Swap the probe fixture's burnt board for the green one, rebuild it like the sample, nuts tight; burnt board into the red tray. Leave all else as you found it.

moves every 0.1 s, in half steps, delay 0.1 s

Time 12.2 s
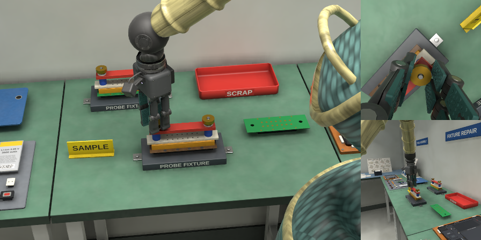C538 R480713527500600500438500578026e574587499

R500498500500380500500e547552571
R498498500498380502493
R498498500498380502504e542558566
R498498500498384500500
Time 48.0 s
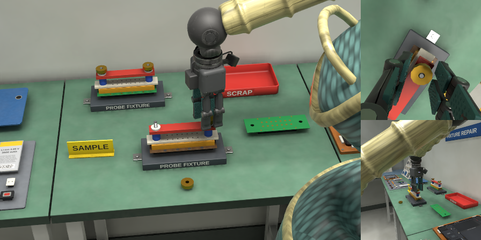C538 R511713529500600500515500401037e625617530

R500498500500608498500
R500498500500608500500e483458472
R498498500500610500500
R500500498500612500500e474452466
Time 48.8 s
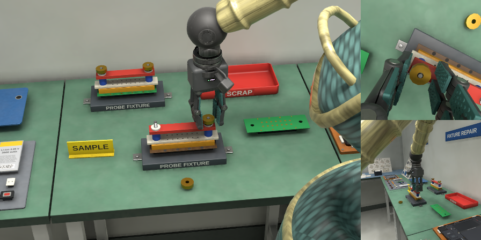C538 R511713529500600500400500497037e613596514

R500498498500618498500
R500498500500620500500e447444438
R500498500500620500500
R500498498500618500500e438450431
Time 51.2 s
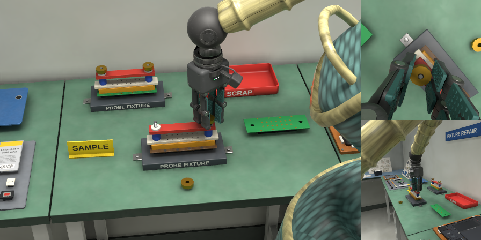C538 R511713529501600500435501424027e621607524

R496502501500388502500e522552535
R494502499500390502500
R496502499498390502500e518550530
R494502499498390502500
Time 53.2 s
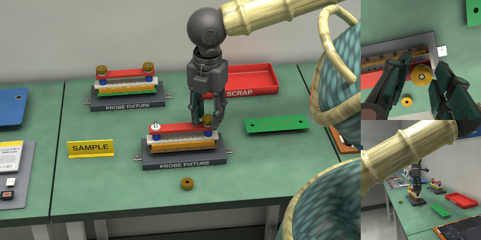C538 R511713529500600500582500443037e627626535

R500500500500606500500
R500500500500608500500e491466482
R500498500502608500500
R500500500500608498500e486460477
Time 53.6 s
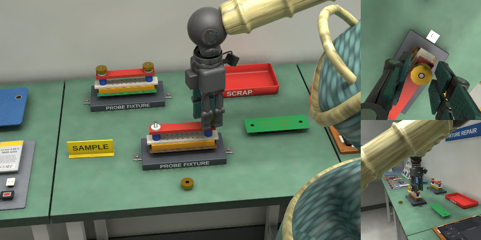C538 R511713529500600500515500401037e625618530

R500498498500608498500e484460476
R500498500500610500500
R500498498500610500500e480454469
R498498498500608500500
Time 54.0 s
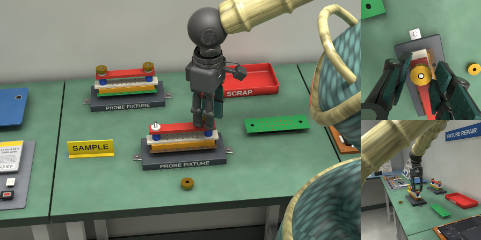C538 R511713529500600500438500422037e621609525

R498500500500610498500e473452464
R500500500500612498500
R500498500502614500500e468446455
R500498498502616500500
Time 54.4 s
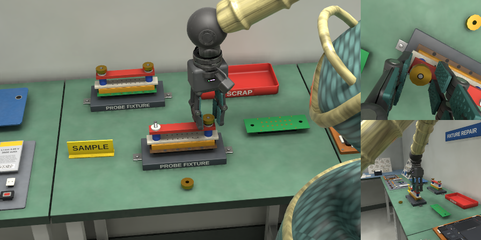C538 R511713529500600500400500494037e615597516

R500498498500618500500e456444446
R498498500500618500500
R498500500500620500500e444446436
R500498500500618498500
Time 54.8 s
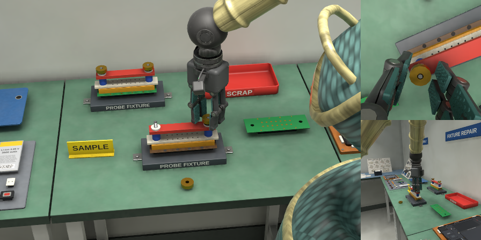C538 R511713529500600500433500574037e604585503

R500498500500620498500e435452428
R500498500502620500500
R500500500502592500500e446470442
R500498500500544500500
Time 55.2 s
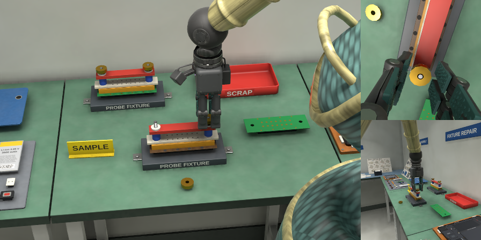C538 R511713529500600500509500600037e590576488

hold
hold
hold
hold
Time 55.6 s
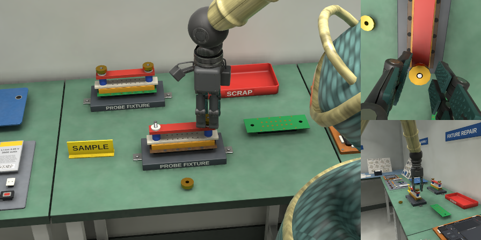C538 R511713529500600500514500599037e590576487

R500500498500450500484
R500500498500400500500e557532562
R500502500500382500500e570546577
R498500498500380500500
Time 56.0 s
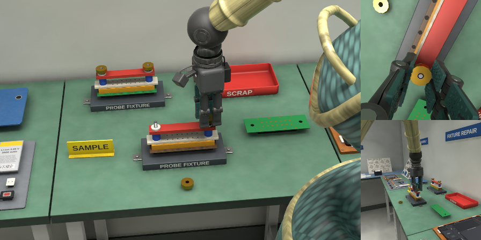C538 R511713529500600500456500590025e599581498

R498500498498380500500e563558574
R498500500498380502494
R498500500498380502500e556564568
R498500500498380502500e550566565
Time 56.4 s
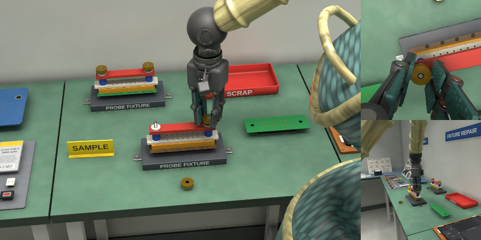C538 R511713529500600500406500533025e609590508

R498500500498384502500e542562557
R498500500500386502500e535560550
R498500500500388502500
R498500500498390502500e527554538
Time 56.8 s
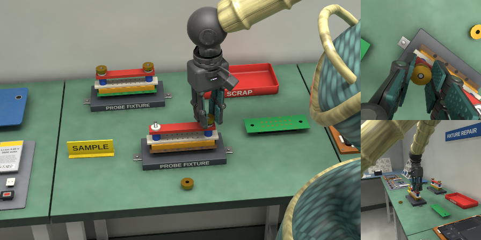C538 R511713529500600500420501440025e620605522

R496500499498390502500e523556537
R496500499500390502500e522552533
R498500500500392502500
R498500500500392502500e517546528
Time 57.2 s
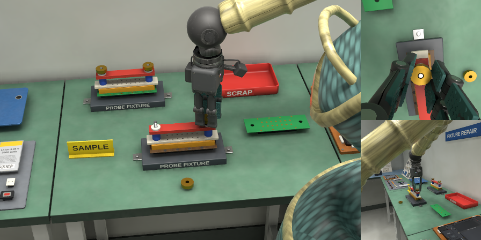C538 R511713529500600500489500401025e624615529

R496500499498392502500
R496500499498392500500e512542523
R496500499500392500500
R496500499500394502500e511538518
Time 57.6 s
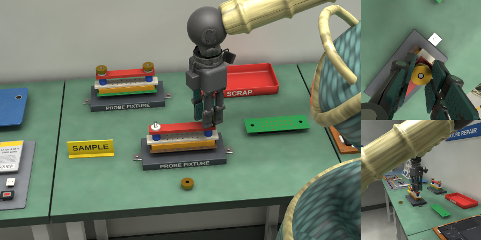C538 R511712529501600501565500424025e627624534

R496500499498394502500
R496500499498396502500e507536518
R496500499500396500500
R496500499500396500500e505532513
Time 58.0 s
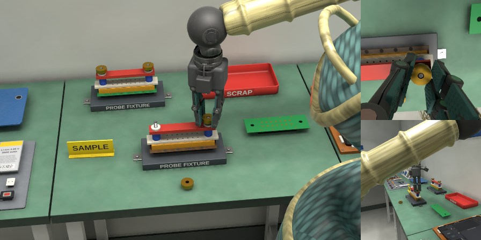C538 R511712529500600500600500492025e628631537

R496500499500396500500
R496500499498422502512
R496500499500498500500e499506504
R498502498500570500500
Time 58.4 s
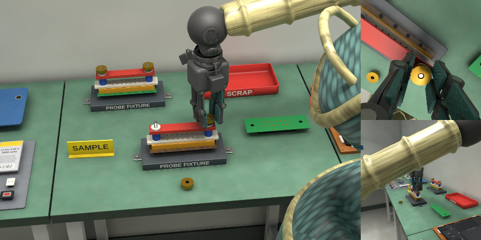C538 R511712529500600500593500536038e629635539

R498500498500600500500
R500498498500604500500e495468487
R500498498500604500500
R500500500500604500500e493472486
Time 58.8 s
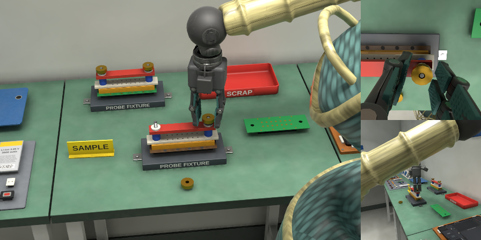C538 R511713529500600500592500462037e628629536

R500500500500606500500
R498500498500606500500e491468484
R498498498500608498500
R500500500500610498500e488462479
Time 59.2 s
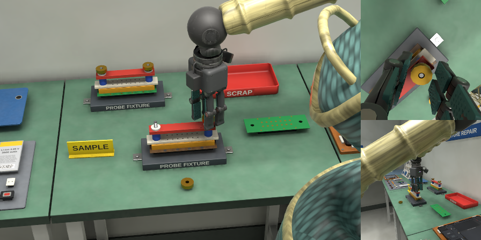C538 R511713529500600500537500407037e626621532

R500498500500608500500
R500498498502608500500e488460477
R500498498500610500500
R498500500500608500500e481456472
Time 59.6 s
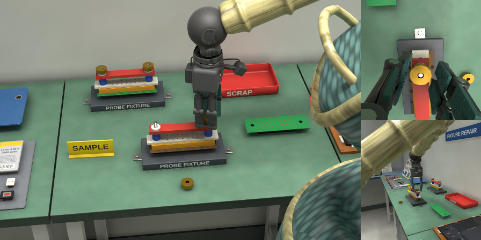C538 R511713529500600500457500410037e623612527

R498500500500608498500
R500498500500608498500e476452465
R500498500500610500500
R500500500500614500500e470448457
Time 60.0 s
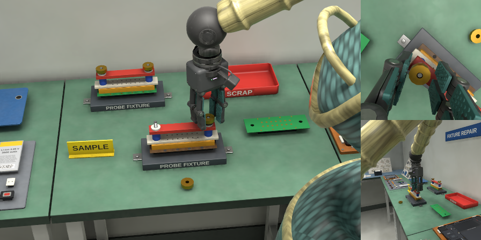C538 R511713529500600500408500460037e619605521

R500498498502618498500e463444452
R500498498502618498500
R500498500500618500500e453440442
R500498500500620500500e449444439
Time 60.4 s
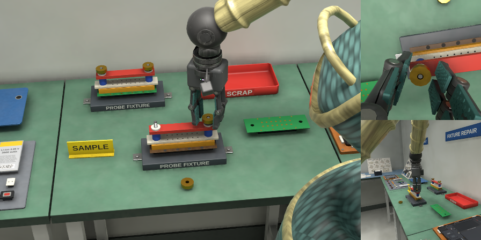C538 R511713529500600500417500555037e608589508

R500500500500620500500
R498500498502618500500e437450428
R498498498502618498500
R500498500500596498500e443466440
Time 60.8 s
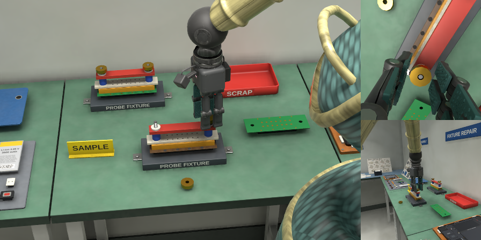C538 R511713529500600500492500600037e594578492

R500498500500550500500
hold
hold
hold
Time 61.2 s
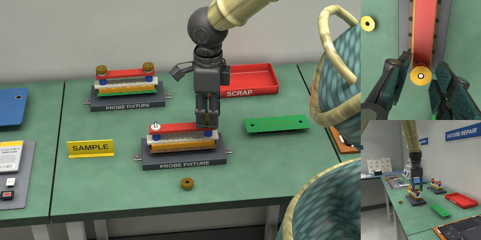C538 R511713529500600500514500599037e591576488

hold
R500500500500450500484
R500502500500400500500e558536565
R500502502500382500500
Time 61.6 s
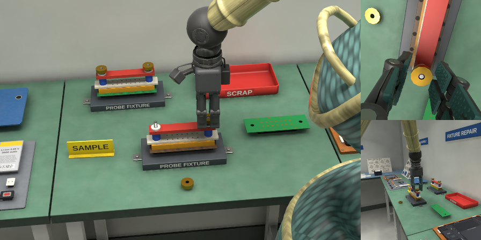C538 R511713529500600500477500597026e597580495

R500502500498382500500e568554577
R498500500498380500500
R498500500498380502494e559562571
R498502500498380502500e554564566
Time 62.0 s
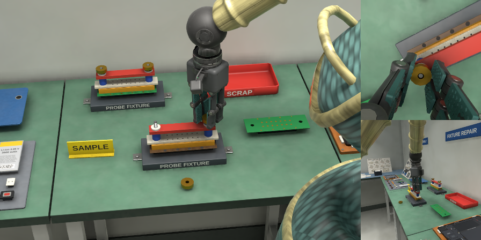C538 R511713529501600500415500553025e607588506

R498502500498380502500e549566561
R498502500498382502500e542564555
R498502500498384502500e535560550
R498502500498388502500e530556543
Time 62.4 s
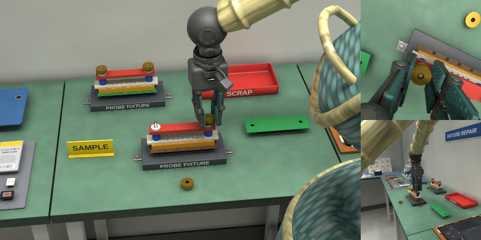C538 R511712529501600500409501458025e619604521

R498502500500390502500e525554538
R498502500500392502500e522552535
R498502500498392502500
R498502500498392502500e517548528
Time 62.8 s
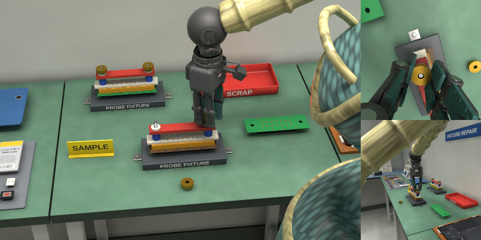C538 R511712529500600500469500405025e624614528

R496502499500390500500e515548527
R498500500500392500500
R498500500498392502500e512540521
R498500500498392500500e510542522
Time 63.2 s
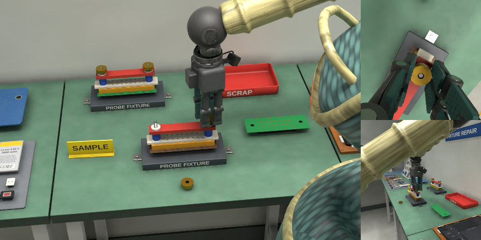C538 R511712529500600500548500412025e627623533

R498500500498392500500
R496500499498396500500e507534518
R496500499500396500500
R498500500498396500500e507530514
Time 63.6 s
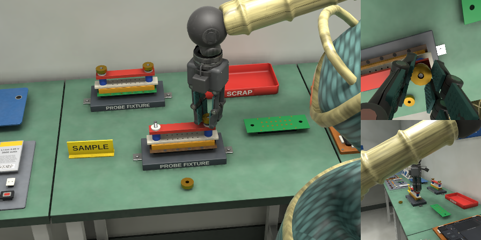C538 R511712529500600501596500473025e628630536

R498500500498396500500
R498500500500396500500e504532513
R496500499500422500512
R496500499500500500500
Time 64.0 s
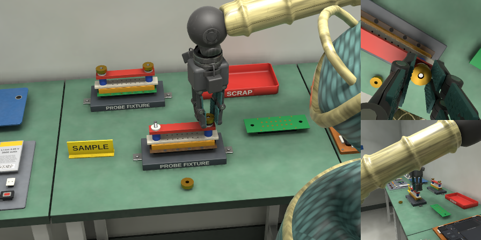C538 R511712529500600500591499542026e629636539

R496502497500570500500e497482493
R499500496500600500500
R500500500500604500500e498472489
R500498500500604500500
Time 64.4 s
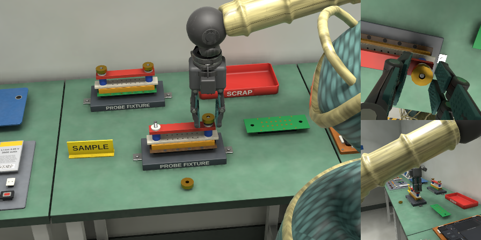C538 R511713529500600500598500480037e628631537

R500498498500604500500e493472486
R500498498500606500500
R500500500500606500500e493468484
R498500500500608500500
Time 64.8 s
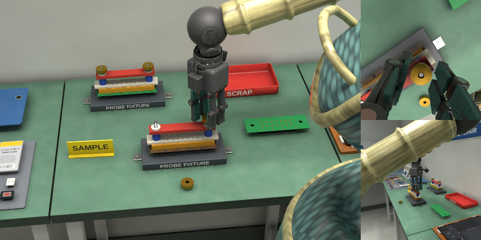C538 R511712529500600500555500416037e627624534

R498500498500608498500e487464481
R500498498500608498500
R500498500502608500500e488460477
R500498500502608500500
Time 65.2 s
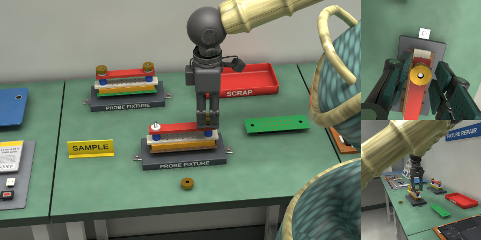C538 R511713529500600500476500403037e624616529

R500500500500608500500e483458472
R498500500500608500500
R500498500500610500500e478454467
R500496498500612500500
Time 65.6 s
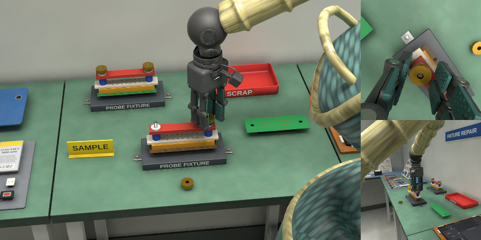C538 R511713529500600500413500451037e620606522

R500498498500612500500e469448459
R500500500500614498500e466448456
R500500500500614498500
R498498500500618500500e454442444
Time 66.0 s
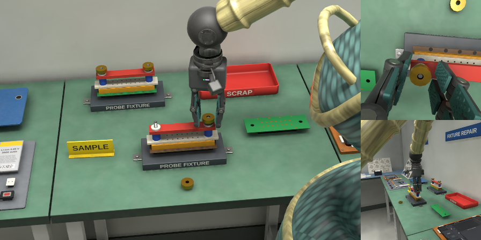C538 R511713529500600500406500534037e612594512

R498498498502618500500e453444440
R500500498500618500500
R500500500500620500500e439448429
R500496500500620498500e435452428
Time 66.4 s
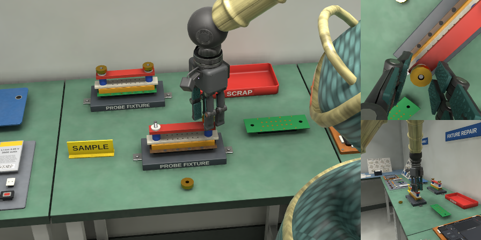C538 R511713529500600500468500595037e600582498

R500498500500600498500
R500500500502554500500e468480465
hold
hold
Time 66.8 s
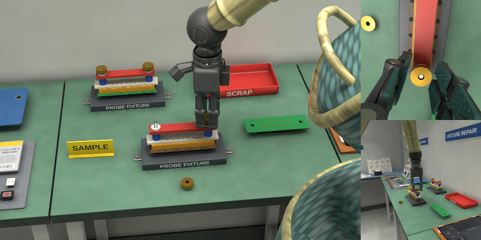C538 R511713529500600500514500599037e593577490

hold
R498498498500484500484e496500497
R500500500500464500500e498500500
R500500500500430500500
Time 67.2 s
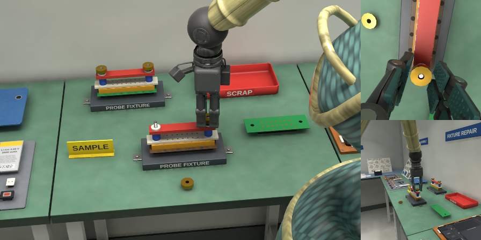C538 R511712529500600500501500600026e592577490

R498500498500398500500e555536560
R498500500498382500500
R498500500498378500493e566556577
R498500500500380502500e564560576
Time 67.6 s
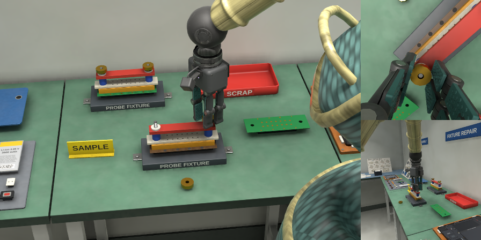C538 R511712529501600501428500569026e604585503

R498500500498380502500e561562571
R498500500498378502500e552564566
R498500500498380502500e547566560
R498500500498384502500e540562555
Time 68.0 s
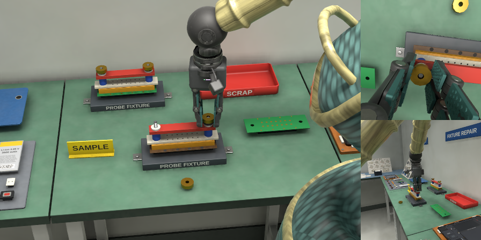C538 R511712529500600501401501486026e615598516

R498500500498386502500e535560548
R498500500500388500500e528558542
R498500500500390502500
R498500500498390502500e522550533
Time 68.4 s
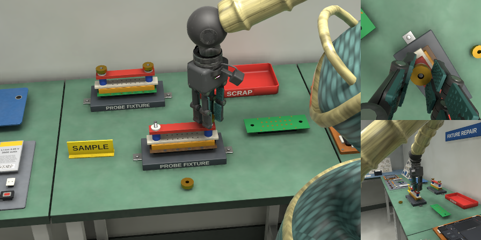C538 R511712529500600500444500417026e622610525

R498500500500392500500e518548532
R498500500500392502500
R498500500498392502500e515544526
R498500500500392500500
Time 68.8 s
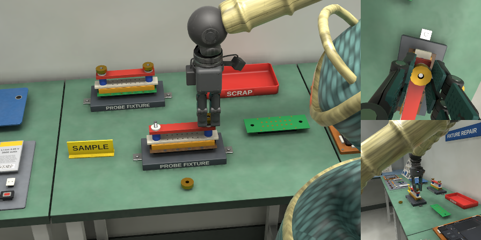C538 R511712529500600500522500402026e625619531

R498500500500390500500e512544523
R498500500498392500500
R498500500498394502500e509538518
R498500500498396500500
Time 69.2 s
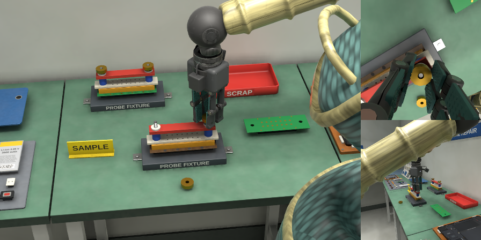C538 R511712529500600500586500449026e628627535

R498500500500396500500e505534515
R498498500500396500500
R498498500498396500500e505532513
R498496500500396500500
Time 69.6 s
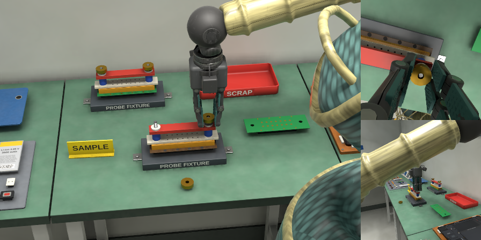C538 R511712529500600500597500524026e629634538

R498498498500396500500e504526511
R498496498500396502500
R498498500498402500500e504526511
R498498500500436500500
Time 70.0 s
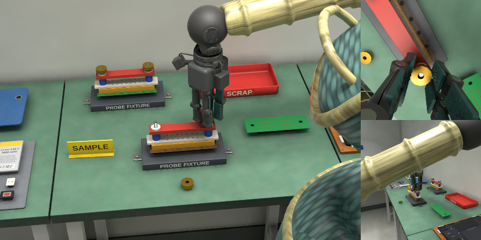C538 R511711529500600500553500585026e630639540

R498500500500476500500
hold
hold
R498486500
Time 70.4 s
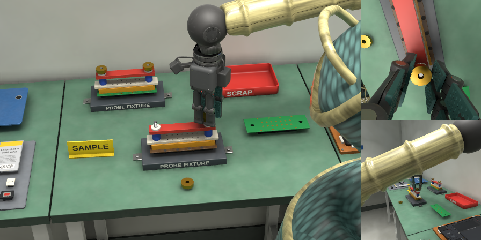C538 R511711529500600500544500590026e630640540

R500474498500506500500
R513466496500530500500
R533468496500560500500e536482485
R562488498500582500500e563494482
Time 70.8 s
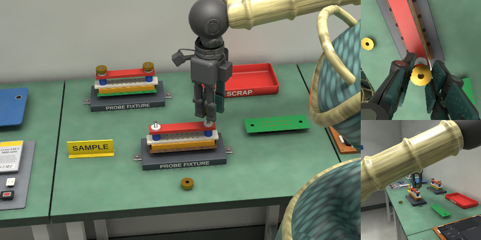C538 R514705529500600500563500578026e634636538

R584518497500594500500e579508481
R582550496500600500500e579514483
R566572495500602498500e557522491
R554584495498600498500
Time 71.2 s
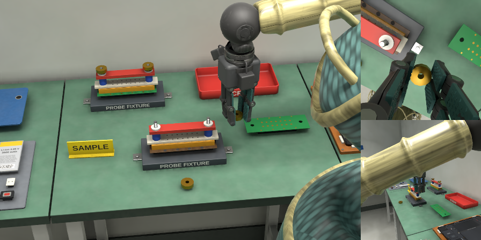C538 R531715528500600500599500515026e649640535

R548588495500598498500
R535578497500582500500e522524500
R519566498500562500500e509520504
R506546499500536500500e497514505
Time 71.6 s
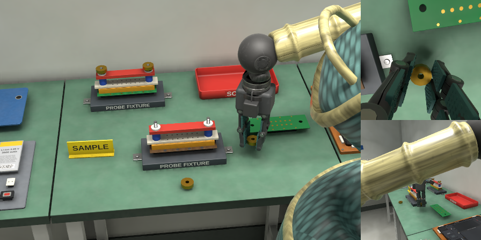C538 R538731528500600500592500460026e654643535

R500526498e495510505
R498510500
R500506500500500500514
hold
